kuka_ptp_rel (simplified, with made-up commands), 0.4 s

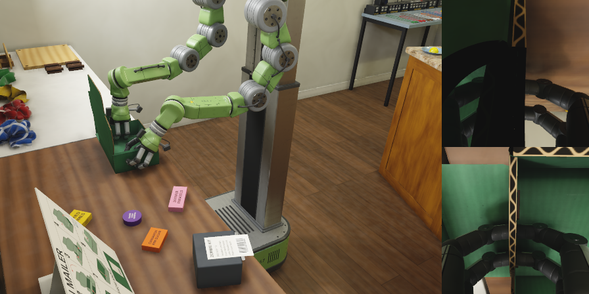R joints -13 -8 58 44 32 -105 -42, 530 -101 4, 12 0 -99, 3 100 0, 0, tips 19 -8 130, 18 5 130, -18 5 129, -18 -10 129. L joints -8 -26 46 74 12 -61 -67, 567 140 25, 68 -4 -73, 5 100 -1, 5, tips 18 7 127, 18 -14 126, -18 -14 128, -18 7 128. Torso joints 731. Base. Camera 913 1332 800, -45 -74 -50, -87 50 3

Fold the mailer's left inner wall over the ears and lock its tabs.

R: PTP_REL {A1 0.00, A2 -0.07, A3 0.06, A4 0.05, A5 0.02, A6 -0.03, A7 0.01}
L: PTP_REL {A1 -0.16, A2 0.06, A3 0.01, A4 -0.01, A5 -0.12, A6 -0.08, A7 0.23}
L: GRIP(2.8)
L: SET_thumb({thumb_x -0.1, thumb_y 6.2, thumb_z 3.3})
L: SET_index({index_x 0.0, index_y -7.9, index_z 4.2})
L: SET_middle({middle_x 0.0, middle_y -8.0, middle_z 4.9})
L: SET_ring({ring_x 0.0, ring_y 8.1, ring_z 6.1})
